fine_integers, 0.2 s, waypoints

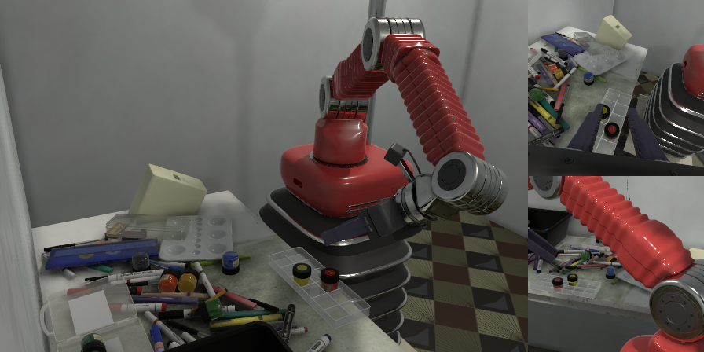R 484 -344 134, -76 -20 -62, -26 97 0, 46. Camera 1095 -832 561, -81 44 -38, 47 88 2
48446,-34420,13357,2934,-22205,1408,4570

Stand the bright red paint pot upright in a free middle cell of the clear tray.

done
